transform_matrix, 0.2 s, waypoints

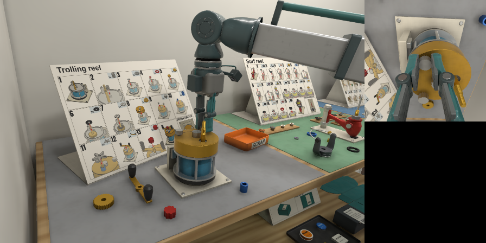R 501 -580 132, 0 0 -100, -8 100 0, 16. Base. Camera 846 -104 336, -48 -82 -32, -87 50 3
matrix: -0.997 -0.082 -0.002 0.501 -0.082 0.997 -0.001 -0.580 0.002 -0.001 -1.000 0.132; gripper: 0.016
base: 0.000 0.000 0.000

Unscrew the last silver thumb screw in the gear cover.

matrix: -0.781 -0.625 -0.001 0.501 -0.625 0.781 -0.002 -0.581 0.002 -0.001 -1.000 0.132; gripper: 0.010
